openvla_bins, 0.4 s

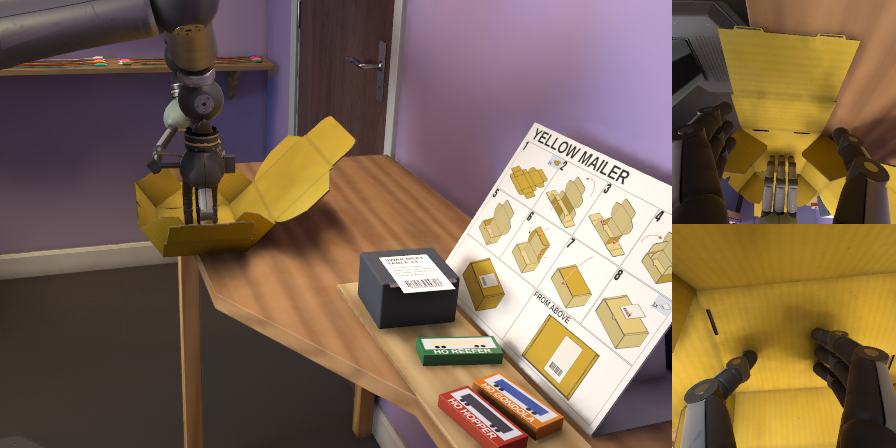R -240 3 1396, -5 92 38, -26 -38 89, 66, tips 0 -41 145, 23 39 146, 0 43 146, -23 42 146. L -296 -106 1561, 4 100 5, 96 -6 26, 116, tips 0 68 145, 23 -66 147, 0 -66 147, -23 -66 147. Base. Camera 1386, 5 -92 -38

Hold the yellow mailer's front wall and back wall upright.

128 124 128 129 128 128 130 128 128 128 128 128 128 128 128 128 128 128 128 128 128 128 127 128 128 235 128 128 128 128 128 128 128 128 128 128 128 128 128 128 128
